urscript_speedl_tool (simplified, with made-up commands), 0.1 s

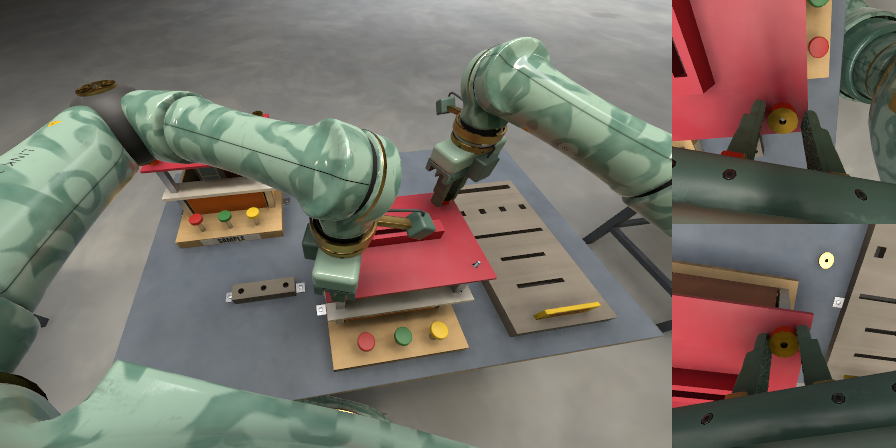R 205 357 333, 0 100 0, 87 0 50, 26. L 8 357 162, 0 100 0, -17 0 -98, 37. Base. Camera 584, 0 80 60, 100 0 0

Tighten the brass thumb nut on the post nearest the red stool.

right: speedl(in_tool([0.000, 0.004, 0.005, 0.00, 0.00, 0.61]), a=5)
right: rq_move(226)
left: speedl(in_tool([0.000, 0.000, 0.000, 0.00, -0.01, -2.15]), a=5)
left: rq_move(169)
set_base([0.000, 0.000, 0.00])
